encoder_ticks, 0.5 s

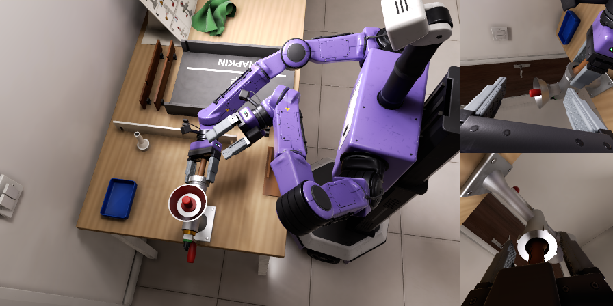R joints 94 -16 59 45 60 -56 110, 508 313 139, -18 98 0, -84 -15 52, 75. L joints 151 38 55 134 -56 -142 -106, 453 250 280, 66 69 -28, -34 -6 -94, 94. Torso joints 620. Base. Camera 237 639 1156, 19 -39 -90, -95 -32 -6
3116,1862,2715,2558,2731,1413,3299,75,3768,2480,2678,3574,1412,430,844,94,620,0,0,2048

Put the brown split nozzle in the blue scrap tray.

3134,1856,2683,2566,2782,1407,3782,38,3768,2480,2678,3574,1412,430,844,94,620,0,0,2048
